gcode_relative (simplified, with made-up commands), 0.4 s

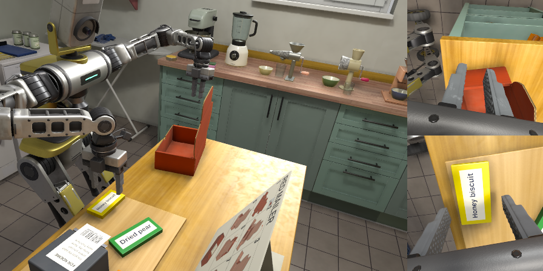R 360 -316 78, 2 0 -100, 100 0 2, 68. L 440 272 181, 0 -14 -99, 97 -26 4, 24. Base. Camera 773 -940 648, -20 86 -47, 96 28 10

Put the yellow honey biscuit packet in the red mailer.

T1 G91 G1 X-2.5 Y-3.6 Z-2.5 A0.0 B0.0 C-6.4 S68.3
